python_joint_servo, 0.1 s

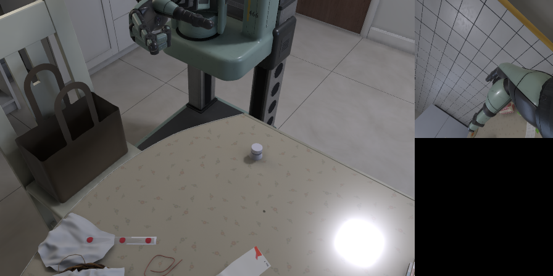R joints -27 116 41 41 41 -29 50, 571 385 447, 13 99 -1, 99 -13 8, 72, tips 15 -12 123, 16 105 124, 6 44 79, -10 40 71. Torso joints 468. Camera 964 743 759, -55 -42 -72, -61 79 1
arm.servo_j([-0.471, 2.017, 0.041, 0.041, 0.712, -0.513, 0.868])
arm.gripper.move(0.072)
arm.move_thumb(0.015, -0.012, 0.123)
arm.move_index(0.016, 0.105, 0.124)
arm.move_middle(0.006, 0.044, 0.079)
arm.move_ring(-0.010, 0.040, 0.071)
torso.move(0.468)

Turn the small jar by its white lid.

arm.servo_j([-0.471, 2.016, 0.041, 0.041, 0.713, -0.512, 0.867])
arm.move_index(0.015, 0.105, 0.124)
arm.move_middle(0.006, 0.043, 0.075)
arm.move_ring(-0.010, 0.040, 0.066)
